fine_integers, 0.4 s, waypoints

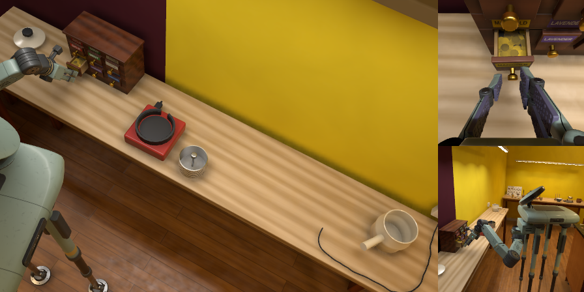R 686 44 73, 54 -17 -82, -30 -95 0, 30. Base. Camera -261 -571 1377, 51 -1 -86, 19 -97 12
68641,4435,7276,28822,-4383,8980,3029,0,0,0

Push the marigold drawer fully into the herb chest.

72379,3268,7525,28811,-4362,9047,3032,-1,-11,0
